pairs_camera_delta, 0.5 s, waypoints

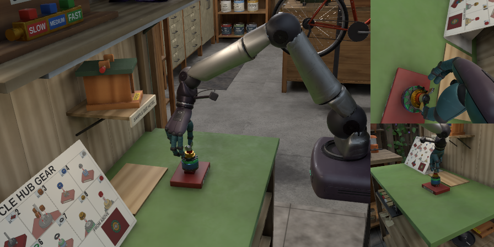R 2 83 1415, 16 83 53, -52 53 -68, 52, tips 10 13 124, 23 80 125, 6 80 125, -10 40 66, -21 39 60. Base. Camera 770, -7 -91 -40

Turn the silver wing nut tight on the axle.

position x=+11 y=+5 z=-12 rotation rx=+0.0 ry=+0.1 rz=+0.0 grip=+3 thumb thumb_x=+7 thumb_y=-3 thumb_z=+0 middle middle_x=+0 middle_y=+0 middle_z=+0 ring ring_x=+0 ring_y=+0 ring_z=+0 little little_x=+0 little_y=+0 little_z=+0 | base forward=+0 left=+0 turn_left=+0.0
